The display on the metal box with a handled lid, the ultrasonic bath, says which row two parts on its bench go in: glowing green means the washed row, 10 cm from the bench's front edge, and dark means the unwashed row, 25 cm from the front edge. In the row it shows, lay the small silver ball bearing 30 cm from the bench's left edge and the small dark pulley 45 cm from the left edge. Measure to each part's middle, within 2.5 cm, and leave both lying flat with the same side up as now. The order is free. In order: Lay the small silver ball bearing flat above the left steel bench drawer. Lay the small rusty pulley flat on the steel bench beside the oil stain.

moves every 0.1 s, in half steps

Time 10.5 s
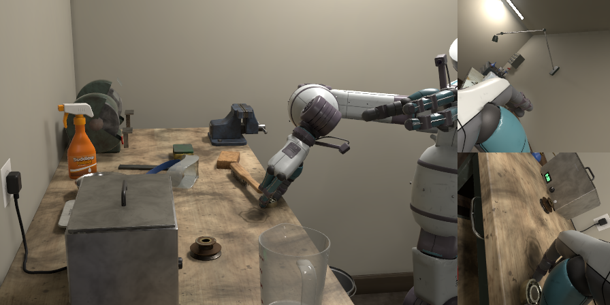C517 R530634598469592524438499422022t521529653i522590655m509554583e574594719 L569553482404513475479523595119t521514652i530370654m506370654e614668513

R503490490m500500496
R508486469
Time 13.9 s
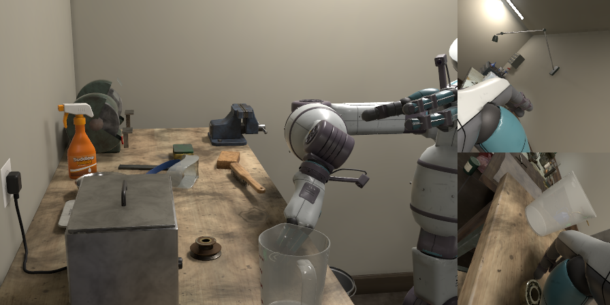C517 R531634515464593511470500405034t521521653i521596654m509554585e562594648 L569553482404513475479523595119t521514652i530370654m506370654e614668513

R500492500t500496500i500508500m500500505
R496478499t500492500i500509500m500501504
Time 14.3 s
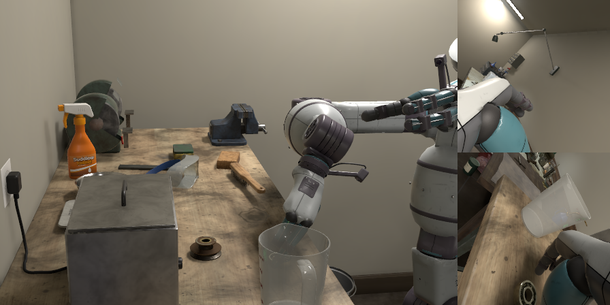C517 R530629516464593511470500405047t521513653i521607654m509555592e562591648 L569553482404513475479523595119t521514652i530370654m506370654e614668513

R454444514i500503500e501470506
R427458518t500496500e501482506
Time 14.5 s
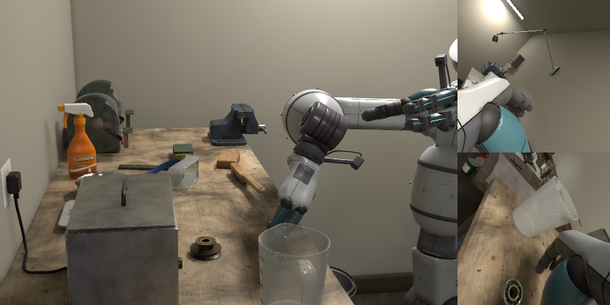C517 R528624516464593511470500405053t521509653i521609654m509555593e562587648 L569553482404513475479523595119t521514652i530370654m506370654e614668513

R410478522e500492502
R408498523e499504504
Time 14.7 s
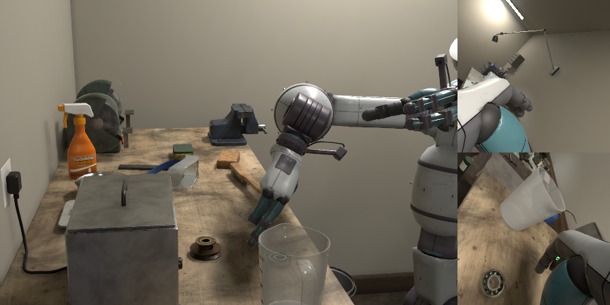C517 R519620519465593511470500405055t521507653i521609654m509555593e562586649 L569553482404513475479523595119t521514652i530370654m506370654e615668513

R406500525500502502500
R410500524
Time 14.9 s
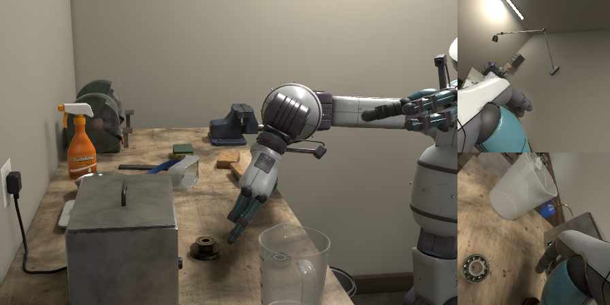C517 R509620521465593511470500405055t521506653i521609654m509555593e562587649 L569553482404513475479523595119t521514652i530370654m506370654e615668513

R425506520
R441512516
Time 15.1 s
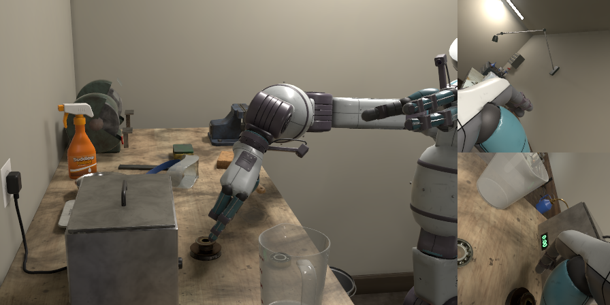C517 R499620524465593512469500405055t521506653i521609654m509555593e562588647 L569553482404513475479523595119t521514652i530370654m506370654e615668513

R466518509
R488516502
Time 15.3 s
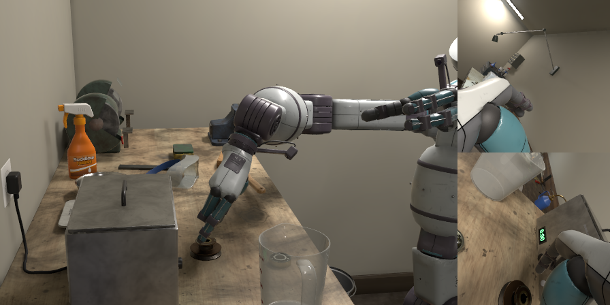C517 R493623525465593511469500405055t521506653i521609654m509555593e562589647 L569553482404513475479523595119t521514652i530370654m506370654e615668513

R498510500502500502500
hold
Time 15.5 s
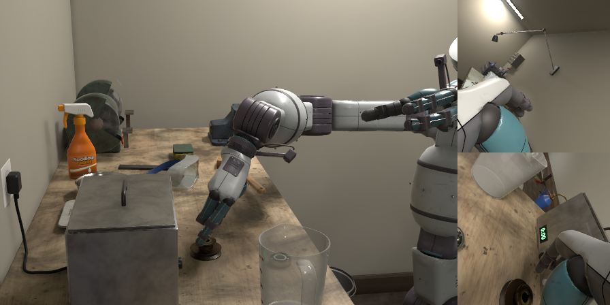C517 R493624525464593512469500405055t521506653i521609654m509555593e562590647 L569553482404513475479523595119t521514652i530370654m506370654e615668513

hold
R500508502
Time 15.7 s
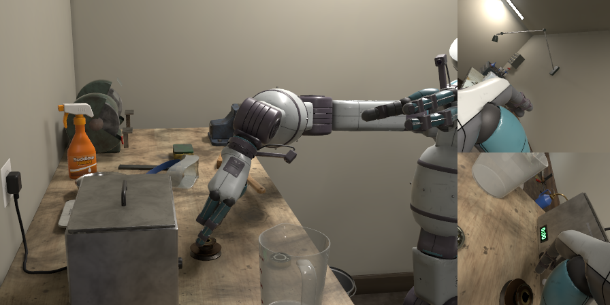C517 R493624525464592512469500405055t521506653i521609654m509555593e562590647 L569553482404513475479523595119t521514652i530370654m506370654e615668513

R499518504e499504508
R497526504e500508512
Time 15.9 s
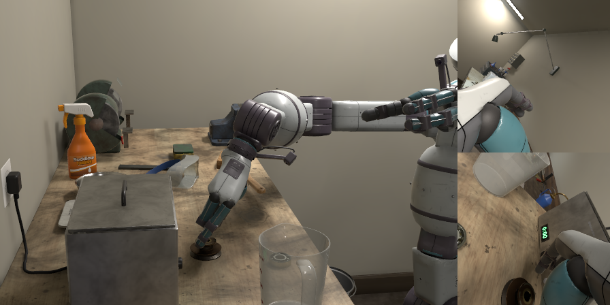C517 R493626526464592512469500405055t521506653i521609654m509555593e562590647 L569553482404513475479523595119t521514652i530370654m506370654e615668513

R497528504498500502500t500503500i500498500
R500530502t500506500i500495500
